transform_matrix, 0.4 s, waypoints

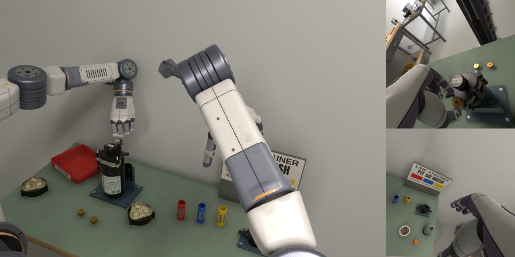R 513 -216 474, 0 0 -100, 100 0 0, 96, tips 15 -12 123, 21 106 124, 4 106 125, -13 107 122, -28 104 102. L 619 285 221, 0 0 -100, 70 72 0, 16, tips 14 -25 124, 15 -68 126, 7 -44 74, -10 -40 66, -22 -39 60. Camera 13 -544 875, 66 55 -52, 67 -74 6
right matrix: -0.001 1.000 0.000 0.513 1.000 0.001 -0.001 -0.216 -0.001 0.000 -1.000 0.474; gripper: 0.096; thumb: 0.015 -0.012 0.123; index: 0.021 0.106 0.124; middle: 0.004 0.106 0.125; ring: -0.013 0.107 0.122; little: -0.028 0.104 0.102
left matrix: -0.719 0.695 -0.001 0.619 0.695 0.719 0.001 0.285 0.001 0.000 -1.000 0.221; gripper: 0.016; thumb: 0.014 -0.025 0.124; index: 0.015 -0.068 0.126; middle: 0.007 -0.044 0.074; ring: -0.010 -0.040 0.066; little: -0.022 -0.039 0.060

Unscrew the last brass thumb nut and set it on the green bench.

left matrix: -0.725 0.689 -0.003 0.619 0.689 0.725 0.001 0.284 0.003 -0.001 -1.000 0.206; gripper: 0.009; thumb: 0.015 -0.029 0.125; index: 0.015 -0.062 0.126; middle: 0.006 -0.044 0.074; little: -0.021 -0.039 0.060
